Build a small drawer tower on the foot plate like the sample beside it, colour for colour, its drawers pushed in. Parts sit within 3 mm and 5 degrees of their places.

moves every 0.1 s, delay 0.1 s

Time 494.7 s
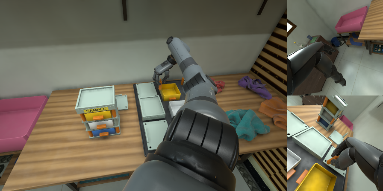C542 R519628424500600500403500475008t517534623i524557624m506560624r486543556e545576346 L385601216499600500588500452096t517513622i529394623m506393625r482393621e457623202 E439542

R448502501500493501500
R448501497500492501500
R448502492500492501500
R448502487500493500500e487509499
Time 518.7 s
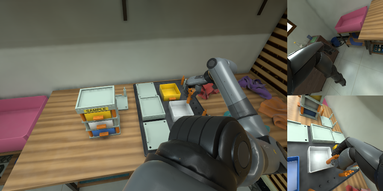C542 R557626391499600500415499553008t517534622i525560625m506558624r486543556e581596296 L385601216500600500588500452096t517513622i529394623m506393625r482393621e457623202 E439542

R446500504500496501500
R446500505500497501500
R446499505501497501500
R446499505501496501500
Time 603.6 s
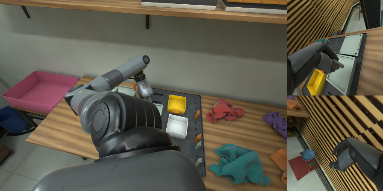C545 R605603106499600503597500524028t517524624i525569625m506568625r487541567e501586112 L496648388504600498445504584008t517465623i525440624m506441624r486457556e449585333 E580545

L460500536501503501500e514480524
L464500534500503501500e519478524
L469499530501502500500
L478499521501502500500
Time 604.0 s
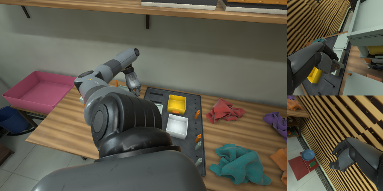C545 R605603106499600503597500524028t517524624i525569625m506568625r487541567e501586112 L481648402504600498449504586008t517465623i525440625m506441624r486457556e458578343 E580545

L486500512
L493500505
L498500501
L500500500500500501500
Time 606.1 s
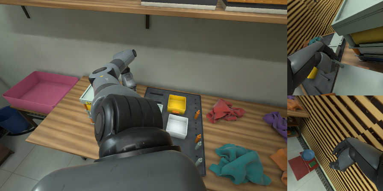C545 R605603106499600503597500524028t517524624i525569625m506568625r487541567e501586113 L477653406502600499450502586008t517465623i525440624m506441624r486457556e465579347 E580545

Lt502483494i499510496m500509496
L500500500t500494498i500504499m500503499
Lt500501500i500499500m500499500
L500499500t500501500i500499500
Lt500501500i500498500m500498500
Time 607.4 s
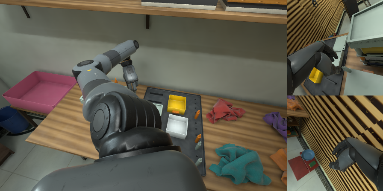C545 R605603106499600503597500524028t517524624i525569625m506568625r487541567e501586113 L482638401501600500457501590027t517475623i526431625m506432625r487459564e453570343 E580545

L536506471500511500500
L539513468499512500500r500500501
L540516467499514499500
L540517467500515499500e505507501
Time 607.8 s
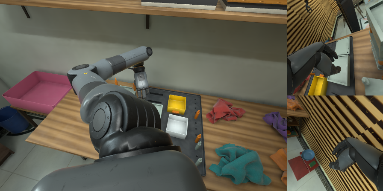C545 R605603106499600503597500524028t517524624i525569625m506568625r487541567e501586113 L499643387501600499475501597027t517475623i526431625m506432625r487459566e452574341 E580545

L539517468500514500500e509506504
L539517468500514500500e513508506
L539518468500515499500
L539518468500515499500
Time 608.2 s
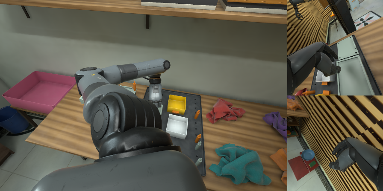C545 R605603106499600503597500524028t517524624i525569625m506568625r487541567e501586112 L518652371501600500500500600027t517475623i526431625m506432625r487459567e457577343 E580545

L540517468500514500500
L540517468500513500500
L539517468500512499500
L535516470500511499500
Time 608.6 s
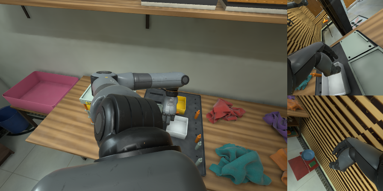C545 R605603106499600503597500524028t517524624i525569625m506568625r487541567e501586112 L534658359501600500518500598027t517475623i526431625m506432625r487459567e467583346 E580545

L532514474500510500500
L524510480500507500500
L516507487500504499500
L507504494
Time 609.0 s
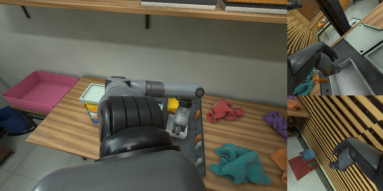C545 R605603106499600503597500524028t517524624i525569625m506568625r487541567e501586112 L545663350501600500529500596027t517475623i526431625m506432625r487459567e476588346 E580545

hold
hold
hold
hold
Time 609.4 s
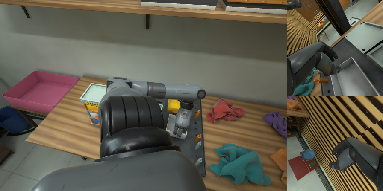C545 R605603106499600503597500524028t517524624i525569625m506568625r487541567e501586112 L545664350501600500529500596027t517475623i526431625m506432625r487459567e477589346 E580545

L500509500t500498500i500503500m500503500
L499517500t500496500i500505500m500505500
L499519500t500496500i500505500m500505500
L500516500t500496500i499505500m500505500
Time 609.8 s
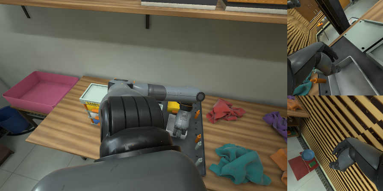C545 R605603106499600503597500524028t517524624i525569625m506568625r487541567e501586112 L545669350501600499529500596020t517472623i525435625m506436625r487459567e478591345 E580545

L500511500t500497500i499505500m500505500
L500505500t500497500i499505500m500505500
Lt500496500i499506500m500505500
Li499506500m500505500
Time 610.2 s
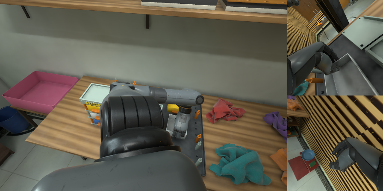C545 R605603106499600503597500524028t517524624i525569625m506568625r487541567e501586112 L545672350501600500529500596009t517468623i524442625m506442625r487459567e479592344 E580545

L500500500t500496500i499506500m500505500
Lt500496500i499506500m500505500
Lt499496500m500504499
Lt499496500i500503499m500503500
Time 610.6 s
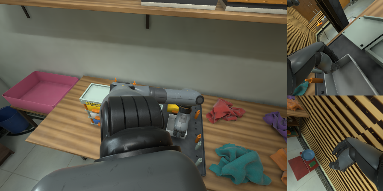C545 R605603106499600503597500524028t517524624i525569625m506568625r487541567e501586112 L545672350501600500529500596001t517464624i524447626m506447625r487459567e479592344 E580545

Lt500495498i500505498m500503498
Lt502482493i499511495m500509495r500500498
Lt504471486i499517492m500514491r500500497
Lt505468484i498519491m500515491
Lr500500497
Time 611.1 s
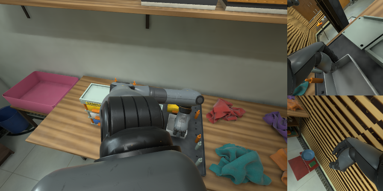C545 R605603106499600503597500524028t517524624i525569625m506568625r487541567e501586112 L545672350501600500529500596000t517462623i524449625m506449624r487459564e479592344 E580545

Lr500500497
L500498500
L500490500500497500500r500500497
L499481501500493500500
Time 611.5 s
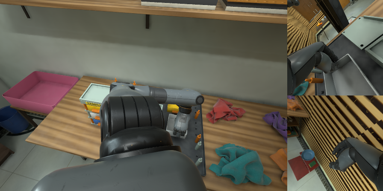C545 R605603106499600503597500524028t517524624i525569625m506568625r487541567e501586112 L545672350501600499528500596000t517462623i524449625m506449624r487459561e478592345 E580545

L498473503500488500500
L498468504500484500500r500499497
L497467507500482500500
L496468511500481500500
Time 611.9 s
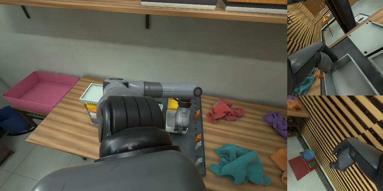C545 R605603106499600503597500524028t517524624i525569625m506568625r487541567e501586112 L544658352502600500505500600000t517462623i524449625m506449624r487459558e470587345 E580545

L495471514500481500500
L494474516500482500500m500514492r500499499
L492477519500481500500
L491480521500481500500
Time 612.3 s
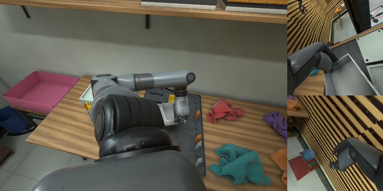C545 R605603106499600503597500524028t517524624i525569625m506568625r487541567e501586112 L542647358502600500480500598000t517462623i524449625m506449624r487458557e462583343 E580545

L491483522500481500500
L491486524500482500500e489494496
L491488525500482500500e490494497
L491490525500481501500
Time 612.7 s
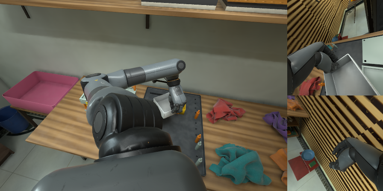C545 R605603106499600503597500524028t517524624i525569625m506568625r487541567e501586112 L538640368502600500453500588000t517462623i524449625m506449624r486457556e457581341 E580545

L490493525500481501500
L490494524500482500500
L490494525501481500500
L490493525501481500500
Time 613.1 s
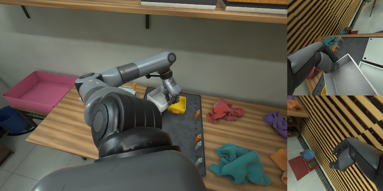C545 R605603106499600503597500524028t517524624i525569625m506568625r487541567e501586112 L534637379501600500430501571000t517462623i524449625m506449624r486457556e453580339 E580545

L490494524500481500500
L490495524500482500500
L490494524501482500500
L490494524501481500500
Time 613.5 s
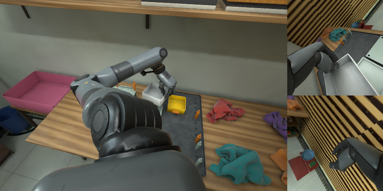C545 R605603106499600503597500524028t517524624i525569625m506568625r487541567e501586112 L529634390501600501413501549000t517462623i524449625m506449624r486457556e451580337 E580545

L489494524500481500500e494495498
L489495523500481501500
L489494523501481501500
L488495523501481500500
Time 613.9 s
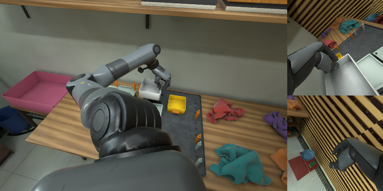C545 R605603106499600503597500524028t517524624i525569625m506568625r487541567e501586112 L525632400500600501402500521000t517462623i524449625m506449624r486457556e449579337 E580545

L486495522500482500500t506469484
L486495522500482500500
L486495522500481500500
L484495521501481500500
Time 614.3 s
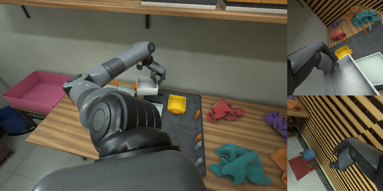C545 R605603106499600503597500524028t517524624i525569625m506568625r487541567e501586112 L518629410500600501400500493000t517462623i524449625m506449624r486457556e447578335 E580545

L483495520501481501500
L482495520500481501500
L481496520500482500500
L480497519501482500500
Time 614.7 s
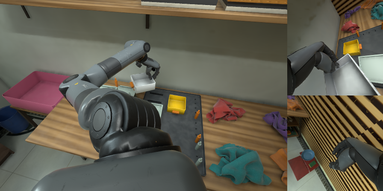C545 R605603106499600503597500524028t517524624i525569625m506568625r487541567e501586112 L511627419500600501406500465000t517462623i524449625m506449624r486457556e445577334 E580545

L478497517501481500500
L477497516500481500500e493494496
L476497514500482501500
L474497513500482501500
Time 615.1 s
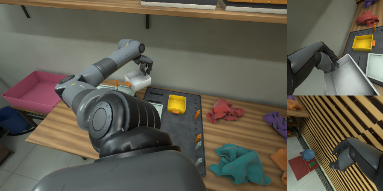C545 R605603106499600503597500524028t517524624i525569625m506568625r487541567e501586112 L501626427500600501420500440000t517462623i524449625m506449624r486457556e443576332 E580545

L472499511500481500500e497510491
L470500510500481500500e498514489
L469501508500481501500e497509491
L468500508500481501500e495503492
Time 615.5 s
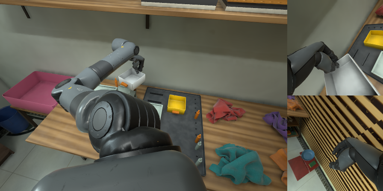C545 R605603106499600503597500524028t517524624i525569625m506568625r487541567e501586112 L488626431499600501441500420000t517462623i524449625m506449624r486457556e441580328 E580545

L468502508500481500500
L468504508500482500500
L471508507500484501500
L475512506500487501500
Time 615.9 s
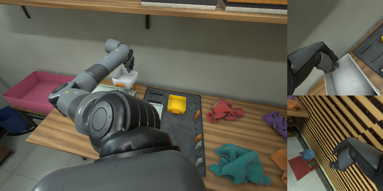C545 R605603106499600503597500524028t517524624i525569625m506568625r487541567e501586113 L474627435499600500465500406000t517462623i524449625m506449624r486457556e440581326 E580545

L484513505500493500500
L492512502
L497508500
L500502500501500501500t507469484i498520491m500513493
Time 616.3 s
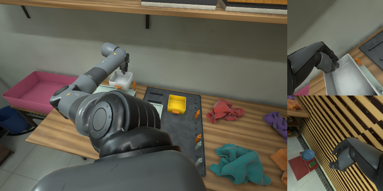C545 R605603106499600503597500524028t517524624i525569625m506568625r487541567e501586112 L468633436499600500474500403000t517462623i524449625m506449624r486457556e441583326 E580545

hold
hold
hold
L499504499500501499500
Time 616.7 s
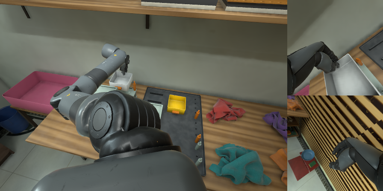C545 R605603106499600503597500524028t517524624i525569625m506568625r487541567e501586112 L468633437498600501474500403000t518462623i524449625m506449624r486457556e441583326 E580545

L499508499500502498500
L499510499500502498500
L500511499
L500513500
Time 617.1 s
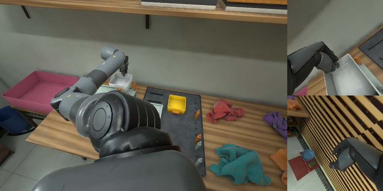C545 R605603106499600503597500524028t517524624i525569625m506568625r487541567e501586112 L468637436501600501472501404000t518462623i524449625m506449624r486457556e441585325 E580545

L500513500
L500515500
L500517500
L500518500
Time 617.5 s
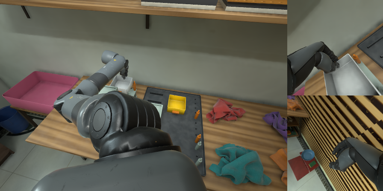C545 R605603106499600503597500524028t517524624i525569625m506568625r487541567e501586112 L468643436501600501472501404000t518462623i524449625m506449624r486457556e443587325 E580545

L500519500
L500518500
L500516500
L500512500
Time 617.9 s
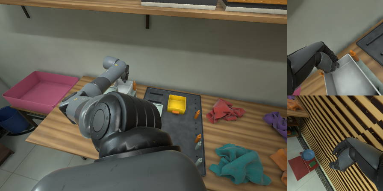C545 R605603106499600503597500524028t517524624i525569625m506568625r487541567e501586112 L468651436501600501472501404000t518462623i524449625m506449624r486457556e446590326 E580545

L500508501
L500505501
L501503501
L501501501
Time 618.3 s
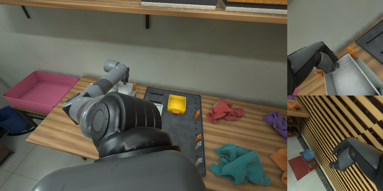C545 R605603106499600503597500524028t517524624i525569625m506568625r487541567e501586112 L468655437501600501472501404000t518462623i524449625m506449624r486457556e447591326 E580545

hold
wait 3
L501501500
hold
hold
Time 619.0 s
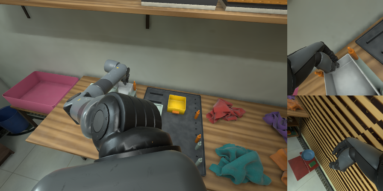C545 R605603106499600503597500524028t517524624i525569625m506568625r487541567e501586113 L468655437501600501472501404000t518462623i524449625m506449624r486457556e447591326 E580545

hold
Lt502483494i499510496m500506497
L500500500t500501500i500501500m500501500
L500499500i500499500m500499500
Lt500501500i500497501m500498500
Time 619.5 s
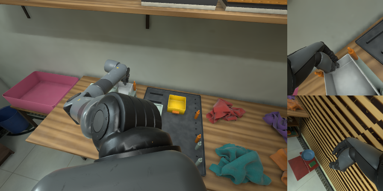C545 R605603106499600503597500524028t517524624i525569625m506568625r487541567e501586113 L468655437501600501472501404000t517464623i524448625m506449624r486457556e447591326 E580545

L500499501t500501500i500497500m500497500
L500496501i501494501m500497500
L500487500500499500500t500508500i501488500m500490500r500501504
L500476499500497500500t500515499i501485500m500485500r500501505
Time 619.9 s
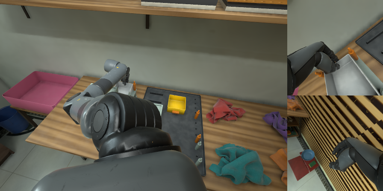C545 R605603106499600503597500524028t517524624i525569625m506568625r487541567e501586112 L468653437501600501472501404005t517466623i524445626m506445624r486457556e446590326 E580545

L501467497499492500500t500513500i501486500r500500506
L504463493499489500500t500506500i501493499m500492500r500501506
L508466487499487500500t500499500r500501505
L512472482499487500500t500497500r500501504
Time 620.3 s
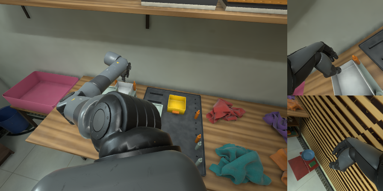C545 R605603106499600503597500524028t517524624i525569625m506568625r487541567e501586112 L470639435501600500484500401031t517479623i526431625m506431624r487459564e442588323 E580545

L514482477499487501500
L517492473499487501500
L520501468498485500500
L523507464498483500500e502515483
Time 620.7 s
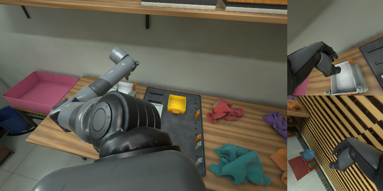C545 R605603106499600503597500524028t517524624i525569625m506568625r487541567e501586112 L476632424500600500505500400029t517476623i526431625m506431624r487459566e440592316 E580545

L523511463498482500500e505516484
L521514463498481500500e508518485
L518516462498481500500
L516516462498482500500
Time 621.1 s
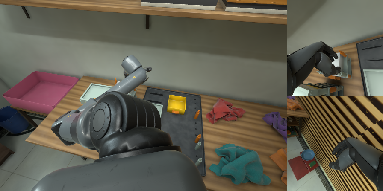C545 R605603106499600503597500524028t517524624i525569625m506568625r487541567e501586113 L485637407501600498533498406029t517476623i526431625m506431624r487459566e443600308 E580545

L513516462498482500500
L510515461498482499500
L507515460498481499500e509514479
L505516459498481500500e508513478
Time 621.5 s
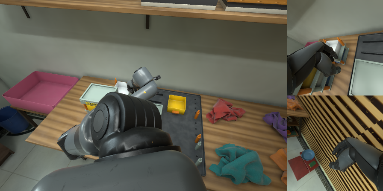C545 R605603106499600503597500524028t517524624i525569625m506568625r487541567e501586112 L490643390503600497558496419029t517476623i526431625m506431624r487459566e448607299 E580545

L501516458498482500500e506510476
L498516458498482499500e496501480
L496516457498482499500e486490486
L494517456498482500500e482485489
